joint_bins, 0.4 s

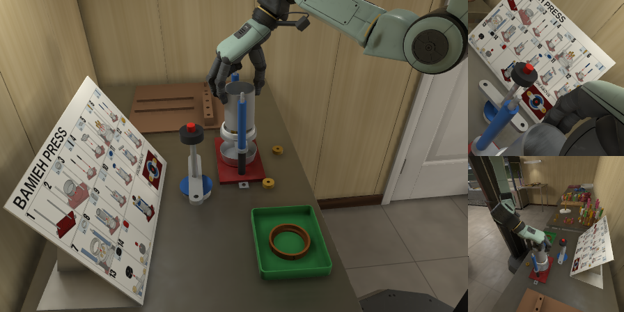R joints 37 20 83 33 -87 -63, 589 -236 988, -1 0 -100, 88 48 -1, 68, tips 20 13 149, 31 100 150, 8 100 150, -13 52 67. Torso joints 833. Camera 483 564 1408, 12 -79 -61, -99 -14 -1

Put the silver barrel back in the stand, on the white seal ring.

127 129 125 128 130 127 118 128 128 128 128 128 128 128 128 128 128 128 128 128
